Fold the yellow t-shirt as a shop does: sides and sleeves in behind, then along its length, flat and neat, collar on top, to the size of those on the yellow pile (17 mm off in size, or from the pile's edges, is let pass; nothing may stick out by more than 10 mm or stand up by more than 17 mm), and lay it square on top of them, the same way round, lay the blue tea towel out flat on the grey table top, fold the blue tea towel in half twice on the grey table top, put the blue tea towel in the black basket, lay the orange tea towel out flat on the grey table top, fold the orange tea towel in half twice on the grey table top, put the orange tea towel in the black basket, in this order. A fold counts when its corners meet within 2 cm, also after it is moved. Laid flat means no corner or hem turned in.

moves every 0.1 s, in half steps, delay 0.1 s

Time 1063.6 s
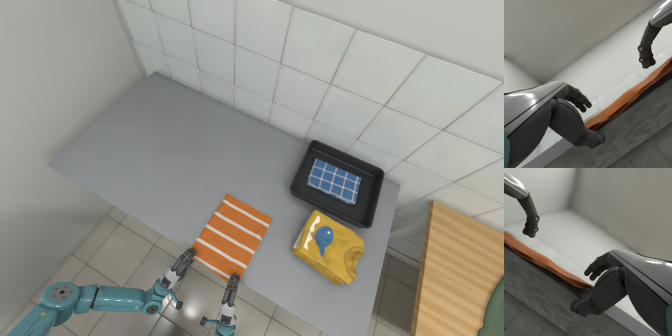C562 R499729258525510596502401510056t515511625i521582625m504582625e527704171 L460729278562510578494599492055t515488625i521418625m504418625e367712240

R500500500506500499500 L500500500507498495500
R500500500508500497500 L500500500509500493500
R500498500510500498500 L500498500509500493500
R500498498510500498500 L500498498509500493500
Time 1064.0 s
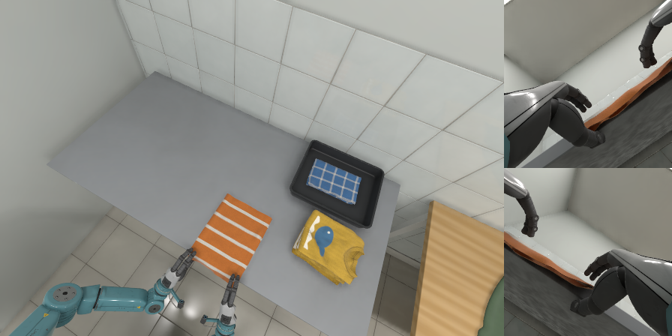C562 R499729258525505597501400505056t515511625i521582625m504582625e525705171 L460729278562504579497600497055t515488625i521418625m504418625e369713239

R500498498508500497500 L500498500507500493500
R500498500508500497500 L500498500507500495500
R500496498507500497500 L498496498507500495500
R499496496504500499500 L497494495
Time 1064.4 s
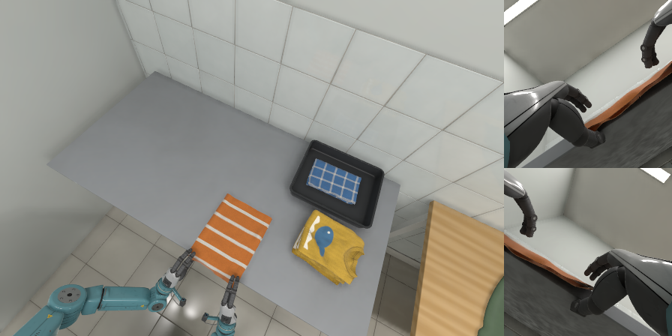C562 R499728258525497597499400498056t515511625i521582625m504582625e523707172 L460728278562497579502600503055t515488625i521418625m504418625e372714238

R497494492e501496504 L495494493
R496494489502500500500e504496503 L495492491
R496492489e507500495 L494492489
R494492489t500502500e508504489 L496492489
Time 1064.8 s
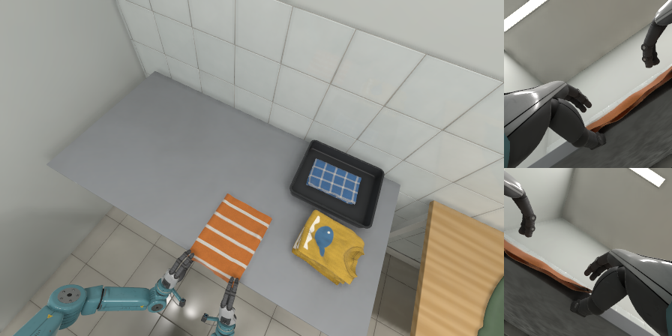C562 R498727256525495597499400496056t515511625i521582625m504582625e523706173 L459727277562495578503600504057t515490625i521418625m504418625e371714238

R495492491e508504487 L495492491t500497499
R497492493498500500500t500501500e508502487 L497492493t500499500
R498492498 L499492496498500502500
R498492498496500501500 L500492498t500501500
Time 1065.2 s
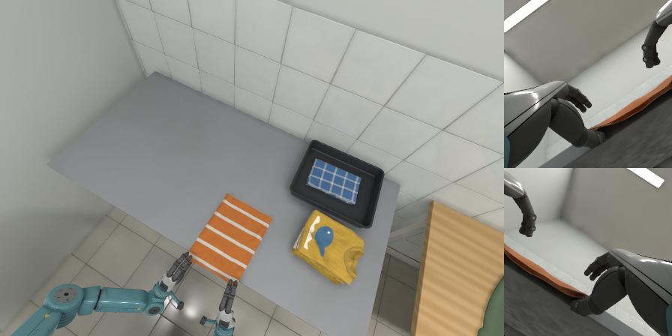C562 R497726254525495597498400495055t515512625i521582625m504582625e525707170 L458725275562495578503600504055t515487624i521418625m504418625e369713238

R500494500 L500492500498500502500
R500494500498500502500 L500494500498500502500
R500494500 L500496500
R500496500498500500500
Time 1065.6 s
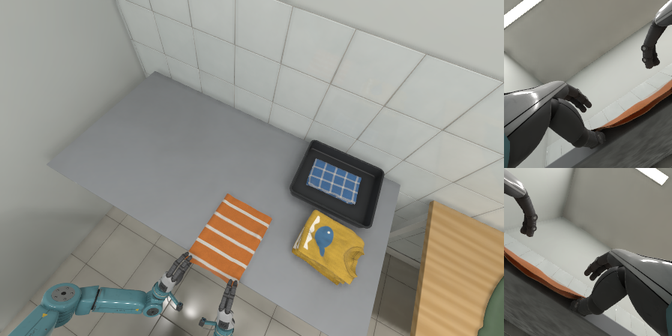C562 R497724254525498597499400498055t515512625i521582625m504582625e526706169 L458723274562497579502600502055t515488624i521418625m504418625e367713239

hold
hold
R500498502498500502500 L500496502498500502500
R500494502496500501500 L502492502495500505500
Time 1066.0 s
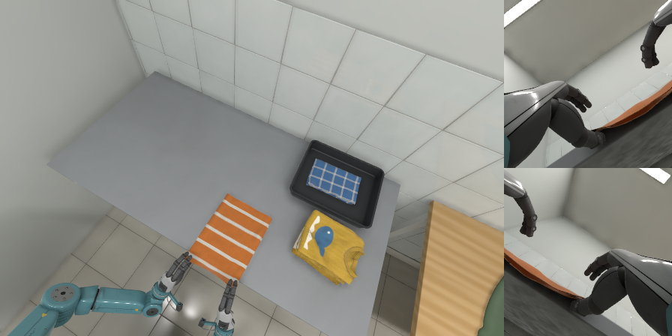C562 R497724254525499597499400499055t515512625i521582625m504582625e527705169 L458723274562497579502600502055t515488624i521418625m504418625e367713239

R501490504492500503500 L501488504491500507500e488486514
R503488505490500502500 L503486505489500508500
R503486507487498504500 L503488507488500510500
R503486508485500504500 L503488507488500510500
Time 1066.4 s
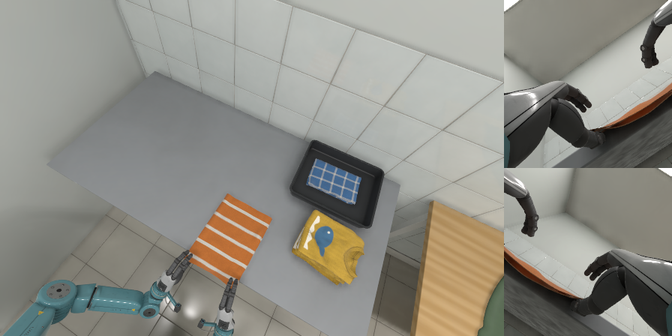C562 R497722255525504597501400503055t515512625i521582625m504582625e529703168 L458722275562503579498600497055t515488624i521418625m504418625e364710241

R503488508485500504500 L503490508488500510500
R503492507485500504500 L505490507486500510500
R501494506487500504500 L505492505489500508500
R501494504490500502500 L504494503493500505500
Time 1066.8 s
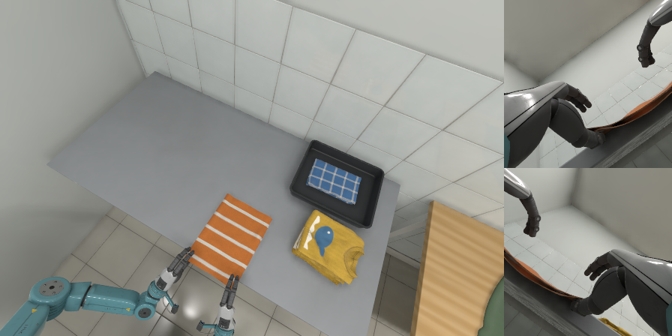C562 R498720257525516596504401515055t515512625i521582625m504582625e533700167 L459720277561517578489599487055t515488624i521418625m504418625e361708243

hold
hold
hold
Ri500499500m500499500 Lt500499500m500501500
R498502500t500504500i500495500m500495500 L500502500t500495500i500505500m500505500
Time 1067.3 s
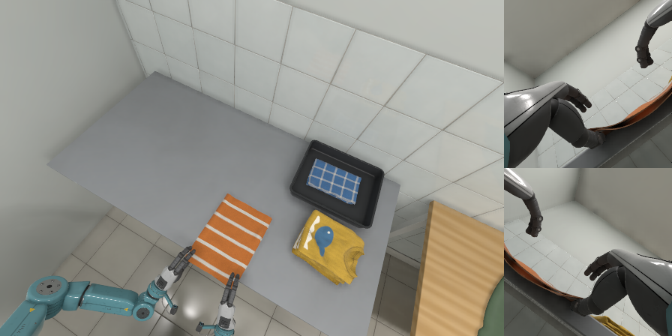C562 R498720257524521595505402520055t515512625i521582625m504582625e534699166 L460719277560521577487598484055t515488624i521418625m504418625e360707243

R500506500 L500506500
R500506500t500505500i500495500m500495500 L500508500t500495500i500505500m500505500
R500506500t500504500i500495500m500495500 L500506500t500496500i500505500m500505500
R500506500t500504500i500495500m500495500 L498506498t500496500i500505500m500505500
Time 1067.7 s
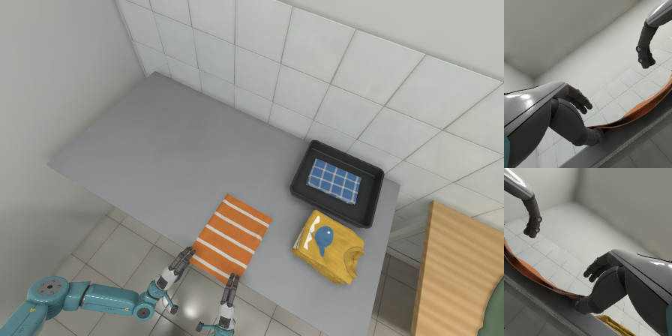C562 R498720257524521595505402520046t515516625i521576625m504577625e534699166 L460720277560521577487598484045t515483624i521423625m504423625e360707243

R500506498t500504500i500495500m500495500 L498506498t500496500i500505500m500505500
R500506498t500504500i500495500m500495500 L500506500t500496500i500505500m500505500
R500506500t500505500i500495500m500495500 L500506500t500496500i500505500m500505500
R498506500t500505500i500495500m500495500 L498506498t500496500i500505500m500505500
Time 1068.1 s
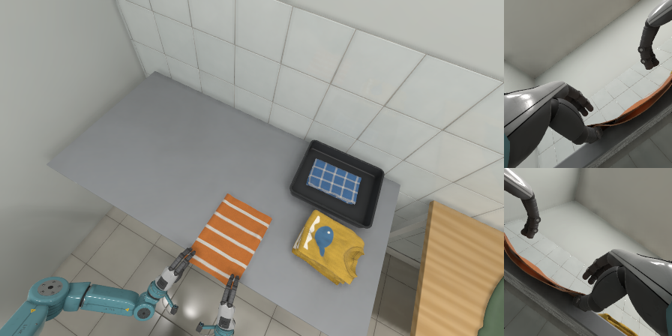C562 R498722257524521595505402520035t516520625i521570625m504570625e534700166 L459721277560521577487598484035t516479624i521430625m504429625e360708243

R500506500t500505500i500495500m500495500 L498506498t500496500i500505500m500505500
R500506500t500506500i500495500m500495500 L500508500t499496500i500505500m500505500
R500506498t499506500i500495500m500495500 L500508500t499496500i500505500m500505500
R500506498t499506500i500495500m500495500 L500506498t500496500i500505500m500505500
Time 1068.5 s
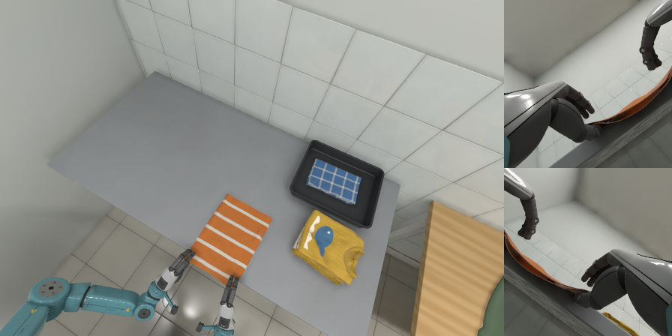C562 R498723257524521595505402520023t516526625i521564625m504564625e533701166 L459723277560521577487598484024t515475624i521436625m504436625e361708242

R500506500t499506500i500495500m500495500 L500504498t500495500i500505500m500505500
R500506500t500506500i500495500m500495500 L500506500t500495500i500505500m500505500
R500506500t500507500i500495500m500495500 L498506500t500495500i500505500m500505500
Rt500507499i500495500m500495500 Lt500495500i500506500m500505500
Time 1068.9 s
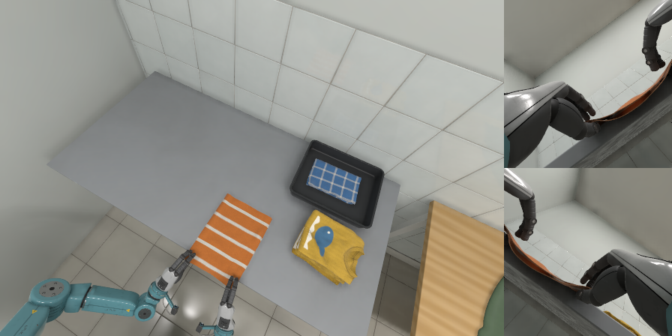C562 R498724256524521595505402520013t515531625i521559625m504559625e533701166 L459724276560521577487598484014t515470624i521441626m504441625e361709242

Rt500507499i500494500m500494500 L500502500t500495500i500506500m500505500
Rt500507499i500494500m500494500 Lt500495500i500506500m500505500
Ri500494500m500494500 Lt500495500i500506499m500505500
Rt500506499i500494498m500494499 Lt500495500i500506499m500506500
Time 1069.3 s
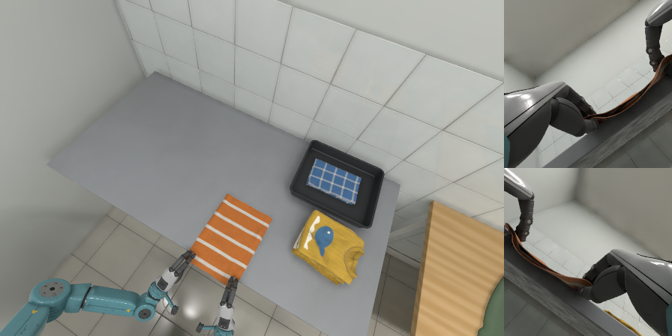C562 R497725256524521595505402520000t515537625i521553626m504552626e532701166 L459724276560521577487598484001t515464625i521448626m504447626e361709242

Rt500507499 Lt500494500m500506500
Rt500510497i499493498m501496498
Rt501517494i498489496m501494497 Lt500489497i499507498m500504498
Rt502523491i498485494m501492496 Lt501484494i499510496m500506496
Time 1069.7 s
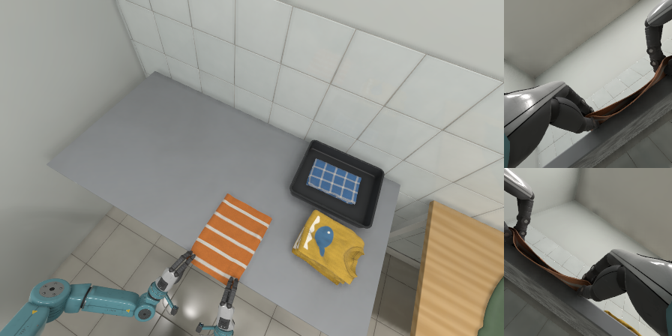C562 R497725256524521595505402520000t516537626i522551626m504550626e532701166 L459724276560521577487598484000t515464626i521450626m504451627e361709242

Ri498485494 Lt501486496i499509497m500505497
hold
Lt500487496
hold
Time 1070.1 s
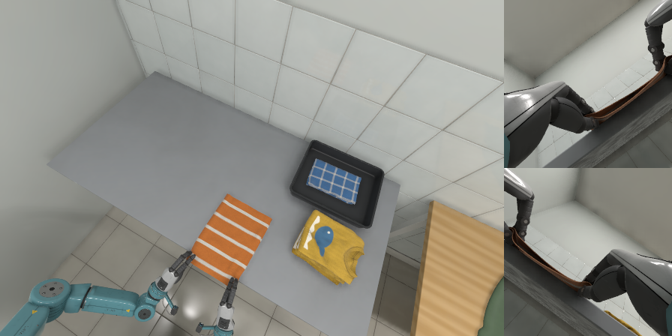C562 R497725256524521595505402520000t514537625i517550625m504549626e532701166 L459724276560521577487598484000t516463626i522450625m503453626e361709242

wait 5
L500498500498500502500
R504498503498500502500
R502494502496500501500 L500494500497502504500
R502488502494498501500e512482502 L500490500495502505500t500486496
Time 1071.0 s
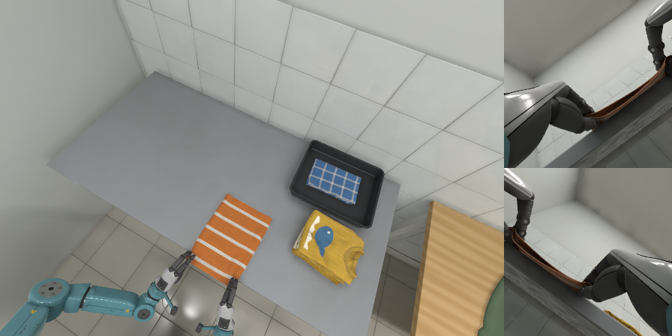C562 R497724256524522595506402521000t514537625i517550625m504548626e533701166 L459724276560522577486597483000t516463626i522450625m503453626e360709242

R502482502490498502500 L500484502491500507500m501504498
R502480500485500504500 L500480500489500508500t500485495i498509496
R500476500481498503500t503518494i503489496m501495497 L500474498486502510500
R502468500481498503500t502513496i503492497m501497498 L498470498484504512500t501484495i498510496
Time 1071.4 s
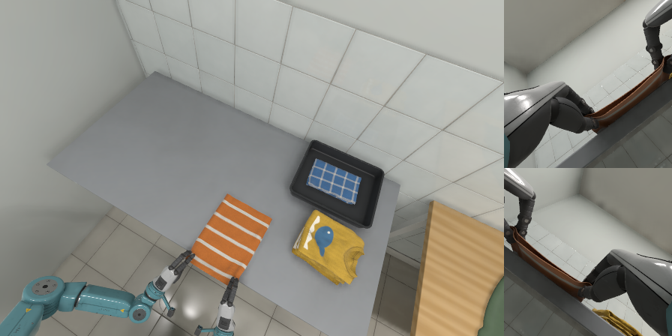C562 R498721256523531592508405530000t514537625i517550625m504548626e536697165 L459721276559531574480595476000t516463626i521451625m504453626e358706243

R500464500481498505500 L498466500484502512500t501484495e481472519
R500462500481498505500 L498464500484500512500
R500462498483500504500m500496498 L498462498486500510500t501483495
R498460498485500504500e516466500 L499460496488502510500i499511496
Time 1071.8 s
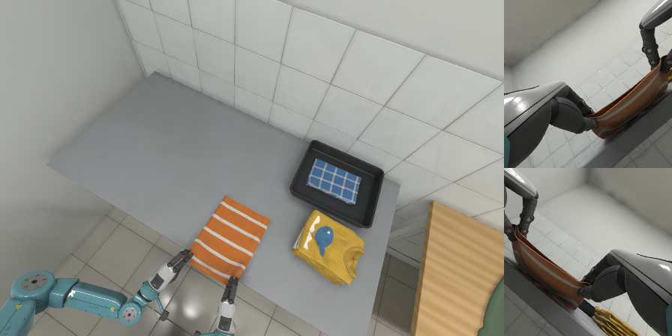C562 R498714256520544587510410543000t515536626i521549625m505549626e541691163 L459714276557545569472590465000t515463626i521451625m504453626e354701247

R498458498485500504500e516462502 L498458498488500510500t501482494m501505497
R500456498485500504500e516464502 L498458498488500510500
R501458496485500504500 L498458498488500510500i499512495
R498458498483500504500 L498456498489500508500t501482494
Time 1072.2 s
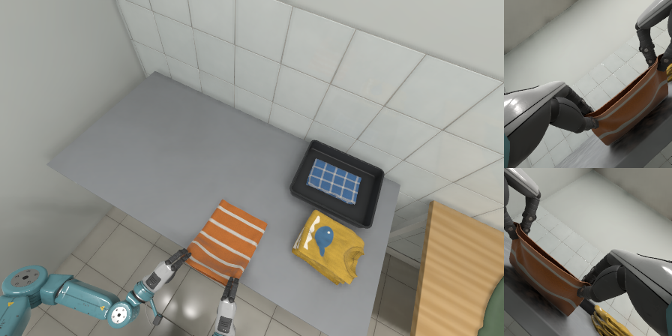C562 R497705255519554582513416552000t515536626i521549625m504549626e544684164 L458705275553555565465584458000t515463626i521450626m505452626e352695250

R498456498483500504500 L498454498489500508500m500506497
R499456496485500504500 L498456498486500510500i498513495e507462521
R499456496485500504500 L498456498486500510500t501481493e509458522
R498454498486500502500 L498456498488500510500i499514494
